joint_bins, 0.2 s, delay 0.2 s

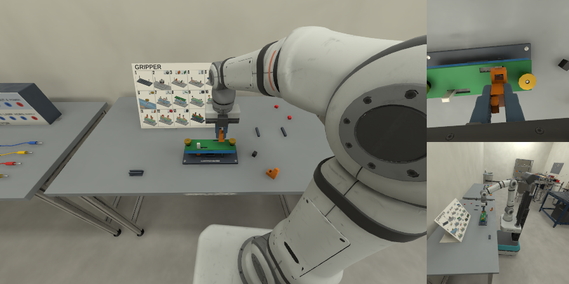R joints -24 0 114 0 66 19, 418 161 124, 0 0 -100, 9 -100 0, 15. Torso joints 328. Base. Camera 3 156 524, 68 6 -73, 8 -100 0

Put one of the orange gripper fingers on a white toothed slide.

128 129 129 128 126 128 16 128 128 128 128
